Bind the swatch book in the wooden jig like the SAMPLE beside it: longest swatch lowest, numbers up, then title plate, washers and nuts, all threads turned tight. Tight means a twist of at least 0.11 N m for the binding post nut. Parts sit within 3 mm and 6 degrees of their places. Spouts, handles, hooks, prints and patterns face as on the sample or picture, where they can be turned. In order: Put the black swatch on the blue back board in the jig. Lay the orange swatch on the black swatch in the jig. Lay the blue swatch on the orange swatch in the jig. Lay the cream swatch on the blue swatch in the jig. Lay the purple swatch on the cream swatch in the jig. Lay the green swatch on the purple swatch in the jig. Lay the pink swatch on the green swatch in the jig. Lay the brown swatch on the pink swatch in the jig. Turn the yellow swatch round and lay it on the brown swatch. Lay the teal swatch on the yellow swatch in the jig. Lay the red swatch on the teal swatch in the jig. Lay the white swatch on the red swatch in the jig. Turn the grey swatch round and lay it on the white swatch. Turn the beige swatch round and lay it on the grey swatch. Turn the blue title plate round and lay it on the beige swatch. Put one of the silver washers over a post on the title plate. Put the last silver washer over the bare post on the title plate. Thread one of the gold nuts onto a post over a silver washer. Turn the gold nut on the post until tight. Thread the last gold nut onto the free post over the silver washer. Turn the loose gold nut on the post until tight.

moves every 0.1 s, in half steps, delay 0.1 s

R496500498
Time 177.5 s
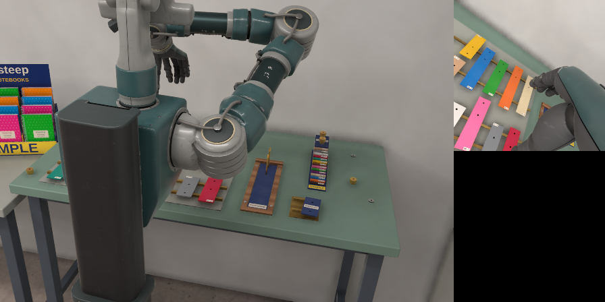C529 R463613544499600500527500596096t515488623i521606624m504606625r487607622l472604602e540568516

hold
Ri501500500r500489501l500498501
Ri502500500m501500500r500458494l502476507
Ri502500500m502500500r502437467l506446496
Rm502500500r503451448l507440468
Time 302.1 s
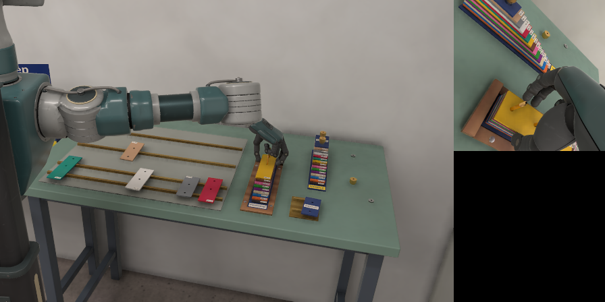C529 R540681573500600495598499480049t515514624i523577625m506577626r490541563l479539557e511604501

hold
Ri500501500r500500502
hold
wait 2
R499482497
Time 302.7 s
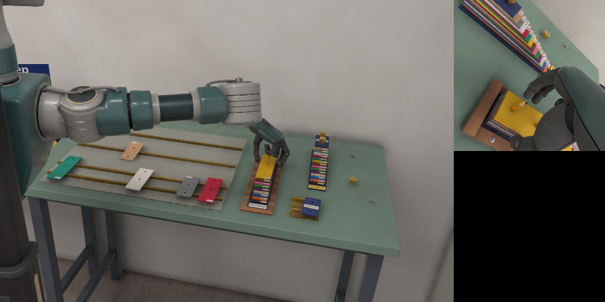C529 R540681573500600495598499480054t515512624i523580625m506582626r490541566l478539559e511604501

R499462497
R496440498
R488430497
R459444495
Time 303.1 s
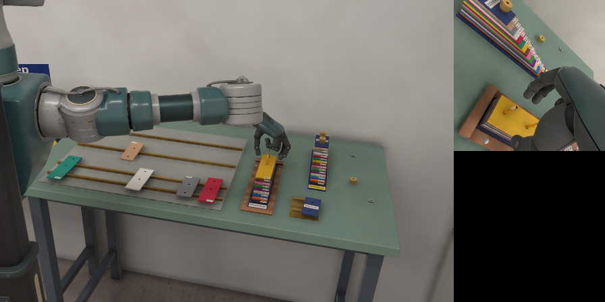C529 R540672573500600495598499480054t515512624i523581625m506582626r490541566l478539559e511603498

R424468494
R400488494
R391500495
R389508494500500500500
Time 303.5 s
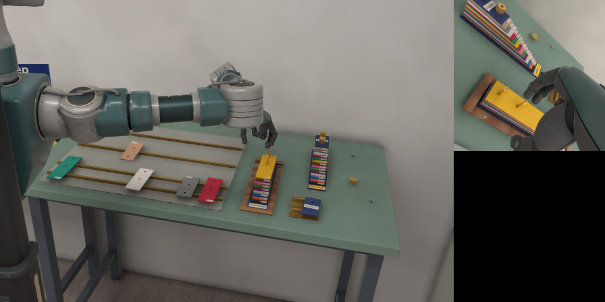C529 R524666572501600496598498480054t515512624i523581625m506582626r490541566l478539559e511603498

R388510493
R388510493502500501500
R388510493
R389510494
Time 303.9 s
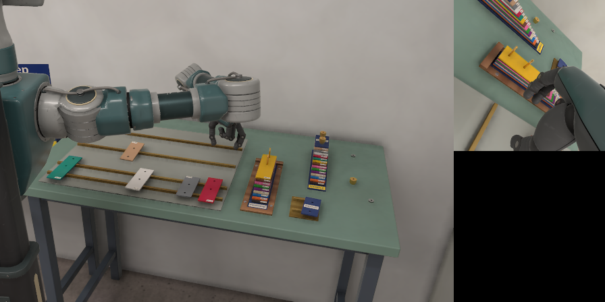C529 R500668571501600497598498480054t515512624i523581625m506582626r490541566l478539559e509602506

R389510494e478484562
R389510494
R389508494
R388510493502500501500
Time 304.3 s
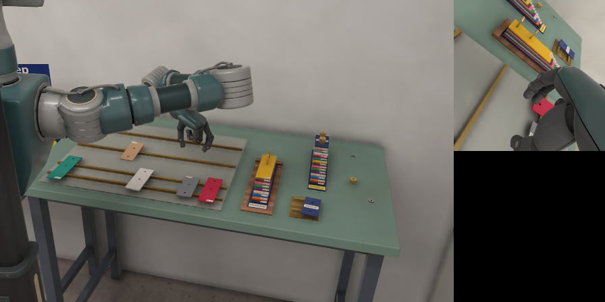C529 R476671570501600497598499480054t515512624i523581625m506582626r490541566l478539559e503599521

R388510493e453490580
R389510494e443480582
R389510494e429474585
R389510494e421476582
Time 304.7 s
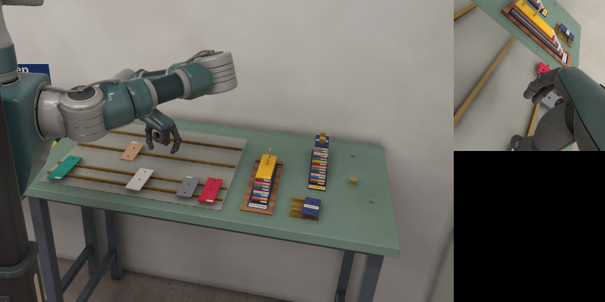C529 R452673568501600498598499480054t515512624i523581625m506582626r490541566l478539559e490596539

R389508494e417488575
R389508494502500501500e409484570
R389510494e405490564
R391508495e409500554
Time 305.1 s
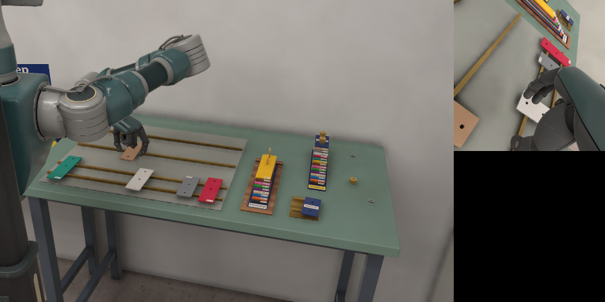C529 R425675567501600499598499479054t515512624i523581625m506582626r490541566l478539559e470592555

R390510492501500503500e401496547
R390510492e391492540
R389508494e394502533
R394508494
